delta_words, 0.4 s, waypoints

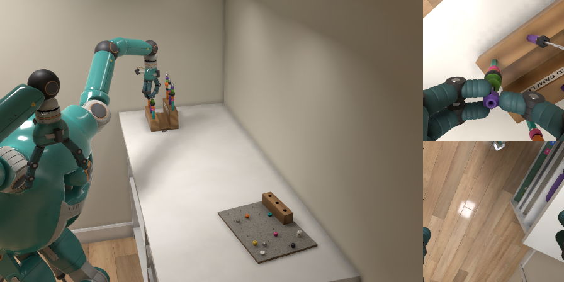R -391 606 1087, -1 100 0, 71 0 70, 126, tips 0 -75 146, 12 74 147, -12 74 147. L -277 805 2180, 0 100 0, 41 0 91, 6, tips 0 13 129, 12 -10 130, -12 -11 130. Base. Camera 1772, 0 43 90, 100 0 0

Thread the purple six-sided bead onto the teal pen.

R right 0 tipaway 0 L down 12 away 1 tipnear 1 tipleft 1 close 6t500498499i500501499m500501499 B500500500
